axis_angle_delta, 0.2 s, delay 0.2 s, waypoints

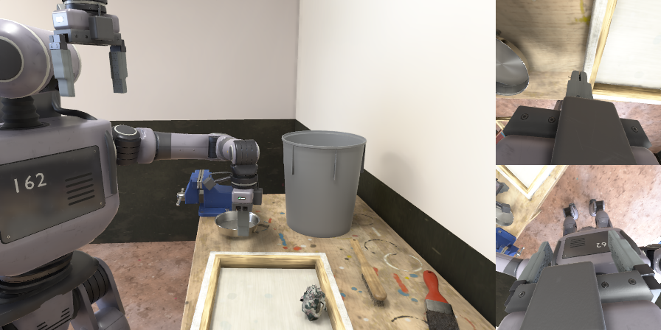R 278 27 460, 0 0 -100, 0 -100 0, 94. L 392 332 87, -1 -1 -100, 45 -89 0, 1. Camera 842 -364 494, -51 82 -27, 85 53 0

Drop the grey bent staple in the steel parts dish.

right rotation: -0.53 -0.85 -0.06 0.1
left position: -9.1 10.8 0.0; rotation: 0.20 0.97 0.14 0.3; gripper: 0.0
